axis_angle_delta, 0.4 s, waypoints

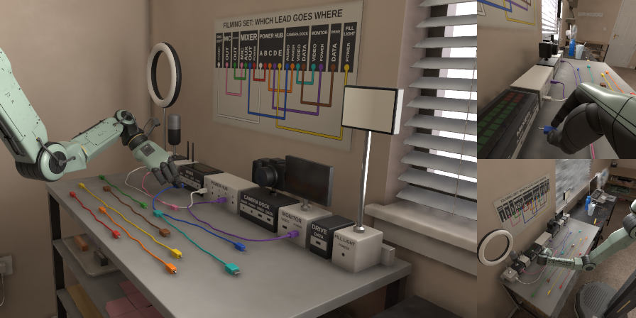R 624 251 842, 52 0 -86, 5 -100 3, 0, tips 19 42 148, 22 68 150, 8 54 75, -14 52 67. Base. Camera 209 -1006 1217, 44 87 -22, 89 -45 3

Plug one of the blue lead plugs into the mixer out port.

position: 0.5 0.1 -0.4; rotation: 0.63 0.34 0.70 0.2; gripper: 0.0; thumb: 0.2 0.8 -0.2; index: 0.2 -0.9 -0.2; ring: 0.0 0.0 0.0
